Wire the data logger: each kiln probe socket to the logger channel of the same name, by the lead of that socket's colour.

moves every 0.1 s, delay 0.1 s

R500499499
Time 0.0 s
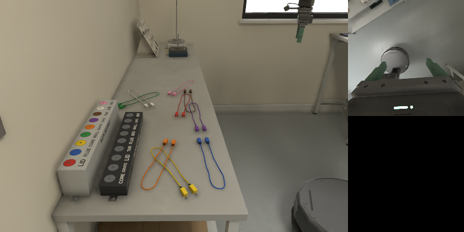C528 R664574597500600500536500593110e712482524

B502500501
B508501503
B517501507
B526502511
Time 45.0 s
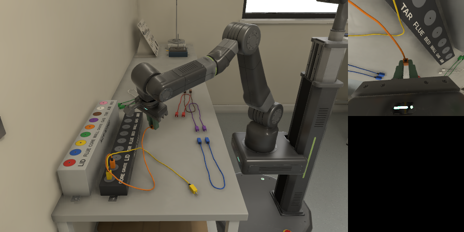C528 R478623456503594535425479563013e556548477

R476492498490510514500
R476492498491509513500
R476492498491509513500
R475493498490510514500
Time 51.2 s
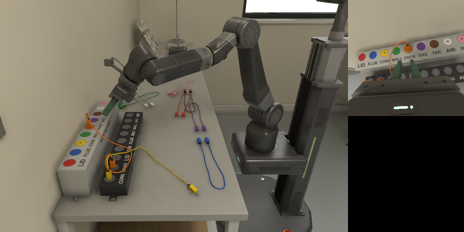C528 R440606448441581499509508599022e558545484

R528505486493507484500
R527508485493507484500
R527509485492507484500
R527509485492507485500
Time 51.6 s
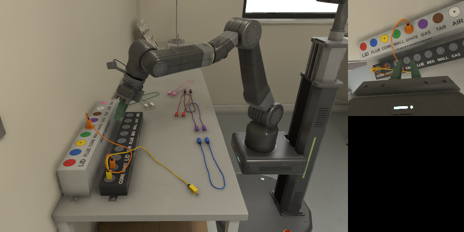C528 R451608442461592495522514596022e558545482

R527509485493507485500
R527509484493507484500
R526509484492507484500
R526508485492507485500
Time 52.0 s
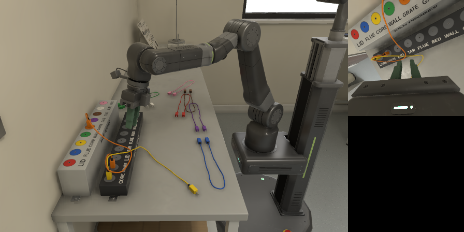C528 R463613434482598488536518591022e557546480

R526509485493507485500
R527508484493507484500
R526508484493508484500
R526507484492508484500
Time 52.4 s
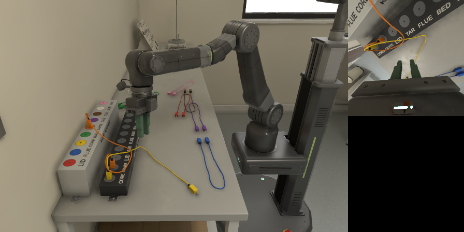C528 R474617427503597478550518585022e556547479

R526507484492507485500
R526507484492507485500
R526507484492507484500
R526506484493507484500
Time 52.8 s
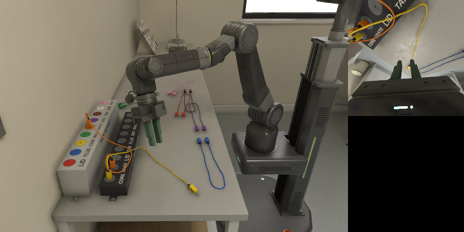C528 R485620420521591466563514577022e555548479

R525507485493507485500
R524509485492507485500
R522514486493507486500
R520519487494506488500
